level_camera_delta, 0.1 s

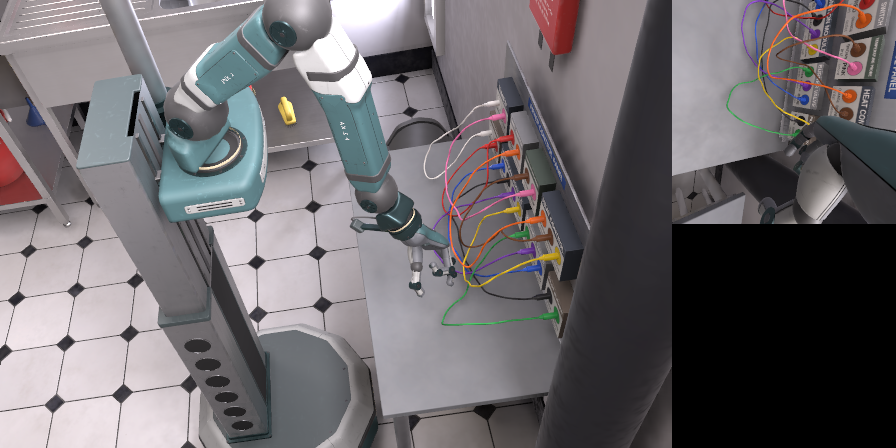R 52 1093 736, 9 73 -68, 75 40 52, 41, tips 15 9 117, 15 86 119, 7 43 74. Camera 1359, -10 76 64, 99 13 0

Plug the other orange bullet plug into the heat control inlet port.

R489503489503508498499t500500500i500500500m500500500
